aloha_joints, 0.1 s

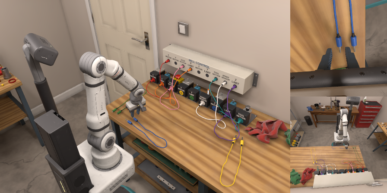R joints -6 2 142 28 34 -96, 371 92 58, 6 27 -96, -98 20 0, 30. Torso joints 382. Base. Camera -434 -910 1110, 54 60 -59, 69 -71 -9
[-0.106, 0.040, 2.477, 0.492, 0.594, -1.675, 0.28, 0.382, 0.000, 0.000, 0.000]

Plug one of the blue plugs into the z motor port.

[-0.110, 0.043, 2.483, 0.491, 0.591, -1.688, 0.28, 0.382, 0.000, 0.000, 0.000]
